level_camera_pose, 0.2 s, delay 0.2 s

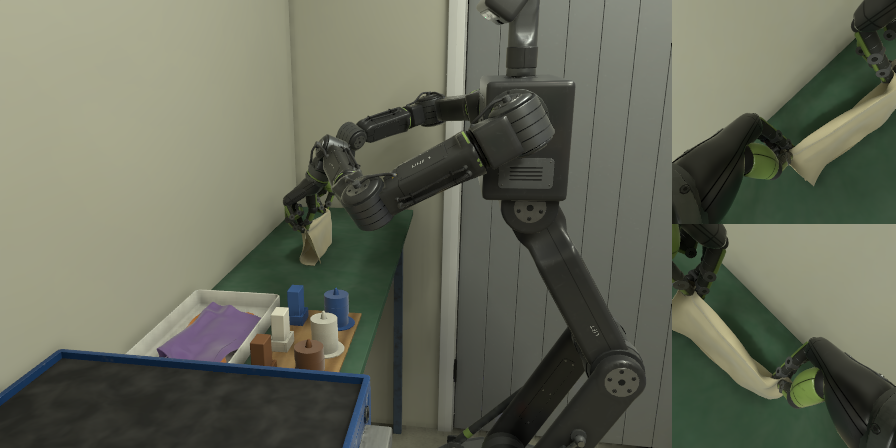R -45 442 1682, 11 99 0, -99 11 4, 0, tips 12 43 122, 24 48 125, 6 57 123, -10 43 56, -22 42 51. L -90 440 1491, 9 100 -2, 94 -9 -33, 0, tips 18 -47 122, 26 -57 127, 5 -50 121, -10 -43 56, -22 -41 51. Base. Camera 532, -1 28 96, 100 2 0
R489610670511599500401511504000t500500500i500500500m500500500r500500500l500500500 L477610623509600498594491467000t500500500i500500500m500500500r500500500l500500500 B500500500

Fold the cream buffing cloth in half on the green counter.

R485615671515599500401515504000t508529485i493482491m499487494r499499500 L474614624514599496593486467000t502471482i492527488m500506497
